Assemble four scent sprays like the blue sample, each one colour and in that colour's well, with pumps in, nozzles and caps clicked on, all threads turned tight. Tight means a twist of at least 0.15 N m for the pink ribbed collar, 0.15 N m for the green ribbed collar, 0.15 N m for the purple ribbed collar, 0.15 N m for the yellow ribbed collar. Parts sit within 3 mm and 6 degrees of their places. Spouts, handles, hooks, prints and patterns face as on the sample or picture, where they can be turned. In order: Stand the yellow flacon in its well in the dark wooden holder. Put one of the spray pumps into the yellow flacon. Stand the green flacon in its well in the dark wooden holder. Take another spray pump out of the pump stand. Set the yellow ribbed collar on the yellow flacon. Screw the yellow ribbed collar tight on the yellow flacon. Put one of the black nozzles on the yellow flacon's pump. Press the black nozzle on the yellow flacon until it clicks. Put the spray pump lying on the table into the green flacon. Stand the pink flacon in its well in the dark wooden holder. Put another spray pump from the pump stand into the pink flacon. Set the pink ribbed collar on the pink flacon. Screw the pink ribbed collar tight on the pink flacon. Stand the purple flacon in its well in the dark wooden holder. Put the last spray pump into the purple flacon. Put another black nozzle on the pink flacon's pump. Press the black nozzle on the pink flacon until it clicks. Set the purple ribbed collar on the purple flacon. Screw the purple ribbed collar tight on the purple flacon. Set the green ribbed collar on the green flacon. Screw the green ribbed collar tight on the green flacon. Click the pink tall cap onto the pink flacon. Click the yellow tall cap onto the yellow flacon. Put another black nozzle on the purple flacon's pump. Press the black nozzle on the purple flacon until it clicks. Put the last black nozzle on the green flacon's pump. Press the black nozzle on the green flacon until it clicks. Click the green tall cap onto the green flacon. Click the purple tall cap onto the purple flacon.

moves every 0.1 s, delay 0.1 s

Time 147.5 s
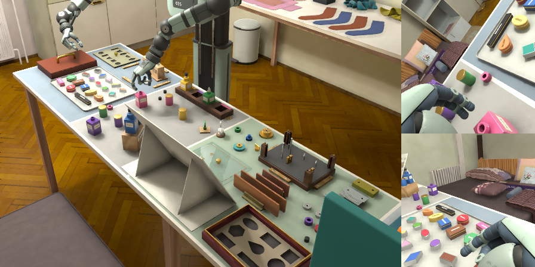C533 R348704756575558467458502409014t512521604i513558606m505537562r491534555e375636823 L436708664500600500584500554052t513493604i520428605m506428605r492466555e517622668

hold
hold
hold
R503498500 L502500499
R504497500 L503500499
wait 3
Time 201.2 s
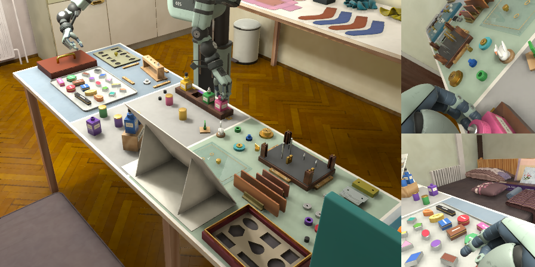C533 R349704756575558467458502409014t512521604i513558606m505537562r491534555e375636823 L520711645500600500442500582017t513477604i520447606m505447605r492466553e510597679

L502500500500538500500t501483495i498510497m500507498r500500498e536493495
L502500500500535500500t501483495i498511497r500500498
L502500501500535500500r500500498
L501501501500535500500r500500498
L501501500500537500500
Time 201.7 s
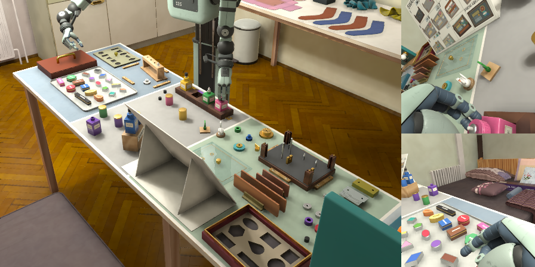C533 R349703756575558467458502409014t512521604i513558606m505537562r491534555e375636823 L520711645500600500512500599017t513476604i520447606m505447605r492466550e531594677

L502501500501542500500
L502501500501547500500i498511496r500499499
L501501501500549500500
L501501501500550500500
L502501501501551500500
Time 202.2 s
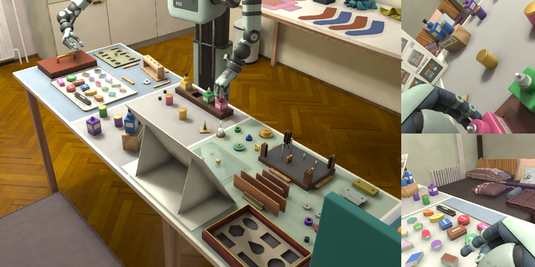C533 R349703756574558467458502409014t512521604i513558606m505537562r491534555e375636823 L520711645500600500580500561016t512476604i521448606m505447605r492466548e547599676

L502501501501551500500r500499499
L501500500500550500500
L501500500500550499500
L501500501500550499500
L501500501500550500500
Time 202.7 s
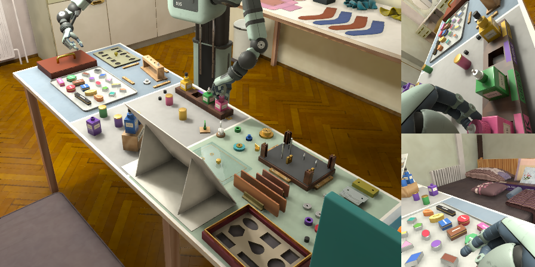C533 R349703756574558467458502409014t512521604i513558606m505537562r491534555e375636823 L520711645500600500595500469016t512476604i521448606m505447605r492464547e543608670

L501500501500550500500
L501500501500550499500
L501500501500550499500
L501500501500548500500
L501500501500542500500
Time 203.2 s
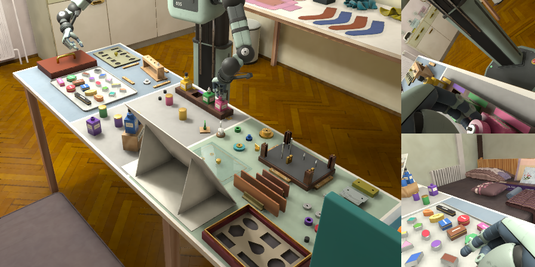C533 R349703756574558467458502409014t512521604i513558606m505537562r491534555e375636823 L520712645500600500529500404016t512476604i521448606m505447605r492464547e528619667

L501500501500534499500t501488497i498508498m500505498
L501499501500518500500t500496499i499502499m500502499
L501498501500505500500t500501500i500499500m500499500
hold
L502498500i500499500m500499500
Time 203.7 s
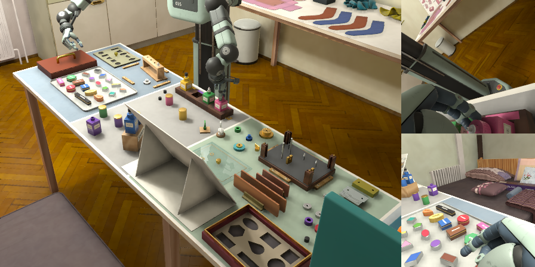C533 R349704756575558467458502409014t512521604i513558606m505537562r491534555e375636823 L520711645500600500479500402019t512478604i520447606m505446605r492464547e515623668

L501496500t500501500m500499500
L500495501500497500500t500503500i500497500m500496500
L501497502500484501500t500507500i500492500m500493500r500501503
L502499501500469501500i500491500m500493500r500501504
L503500500500458500500t500504500r500501505
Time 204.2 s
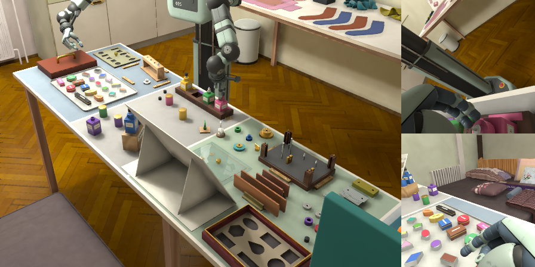C533 R348704756575558467458502409014t512521604i513558606m505537562r491534555e375636823 L520710645500600500490500401026t512481605i521443606m505442605r492465548e518621668

L502500501500452500500t501501500i499498499r500501505
L501500501500451501500r500501504
L501500501500451501500
L501499501500451500500e526478508
L501499501500450500500r500500501
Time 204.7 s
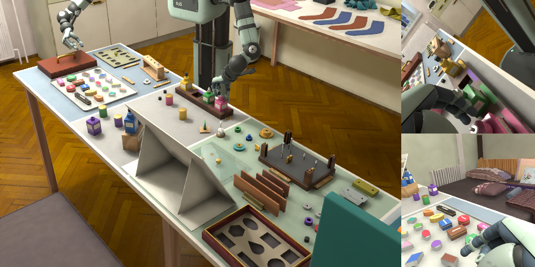C533 R349703756574558467458502409014t512521604i513558606m505537562r491534555e375636823 L520710645500600500570500429035t513485604i520437605m505437606r492466555e537614668

L501500501499450500500
L501500501499451500500
L501499500499451500500
L501499500500451500500
L501500500500450501500
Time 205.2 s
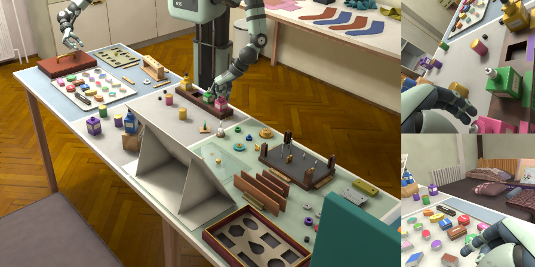C533 R349703756574558467458502409014t512521604i513558606m505537562r491534555e375636823 L520710645500600500599500517035t513485604i520437605m505437606r492466555e547601674

L501500500499450500500
L501499500499452500500
L501499500499454500500
L500499499499458500500
L500499499499463500500e463494501
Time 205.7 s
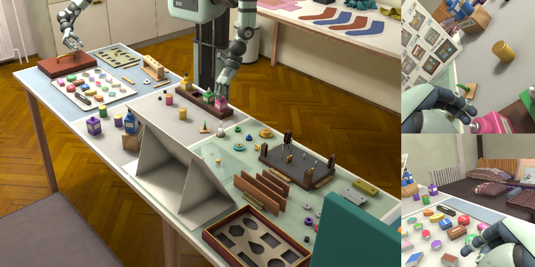C533 R349703756574558467458502409014t512521604i513558606m505537562r491534555e375636823 L520710645500600501546499589035t513485604i520437605m505437606r492466555e543594677

L501499500500465500500
L502499500500464500500
L501499499499464500500
L501499499499461500500
L502499500500455501500
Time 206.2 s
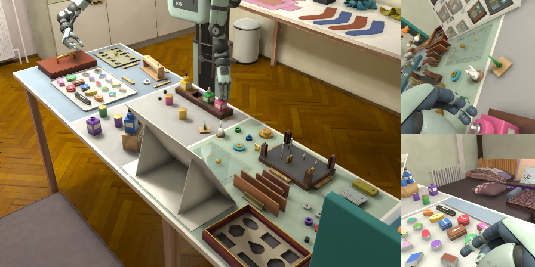C533 R349703756574558467458502409014t512521604i513558606m505537562r491534555e375636823 L520710645500600500480500598035t513485604i520437605m505437606r492466555e519594679

L502500500500451501500
L502500499499450500500
L502500500499452500500
L502500501500457500500
L502500501501468500500
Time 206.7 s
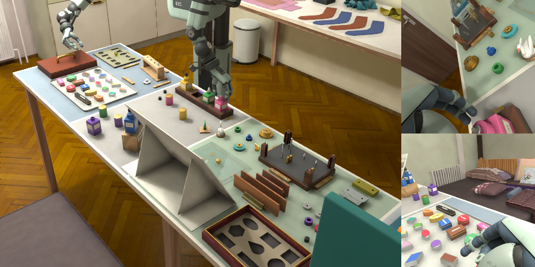C533 R349703756574558467458502409014t512521604i513558606m505537562r491534555e375636823 L520710645500600499411500546035t513485604i520437605m505437606r492466555e506599680

L502500501501484500500
hold
hold
L501503500t500499500m500501500
L501506500499501501500t500495500i500504500m500505500
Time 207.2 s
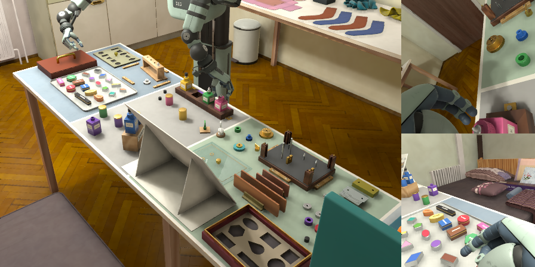C533 R349703756575558467458502409014t512521604i513558606m505537562r491534555e375636823 L520710645500600500402500517035t513485604i520437605m505437606r492466555e507602678

hold
Lt500495500i500504500m500506500
L501500500t500496500i500504500m501506500
L501500500500502500500t500496500i500504500m501506500
L501500500500515500500t500496500i500504500m500506500
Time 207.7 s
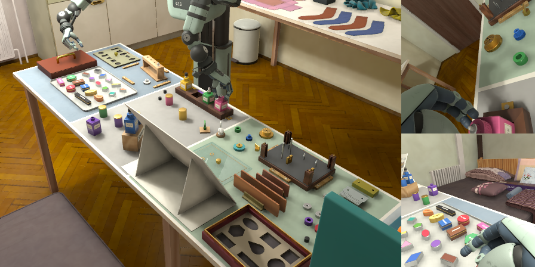C533 R349703756575558467458502409014t512521604i513558606m505537562r491534555e375636823 L520712645500600499402500518024t513479605i520442605m505444606r492466555e507603677

L501500500500530500500t499500500i500504500m500501499
L502500500500542500500t499501500i500504500
L501500500500549500500t499498499i500499500m500502499
L501500501500551500500t501490498i500502499m500505499r500500499
L502500500500550500500t502484496i499505498m499508498r500500498
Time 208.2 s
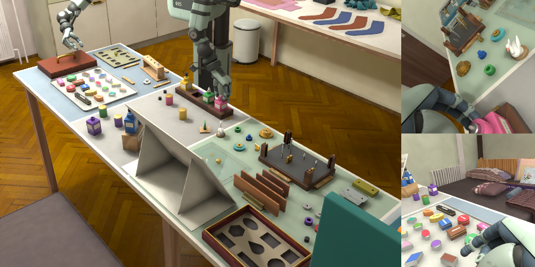C533 R349703756575558467458502409014t512521604i513558606m505537562r491534555e375636823 L520712645500600500429500571020t513479605i520446605m505447605r492466555e507598680

L502500500500545500500t501484496i499507498r500500497e531492495
L502501500500539500500i499509498m500507497
L501500500500536500500t500485495m500507497r500500498
L500500501500535500500i499510497r500500498
L500501501500536500500r500500498
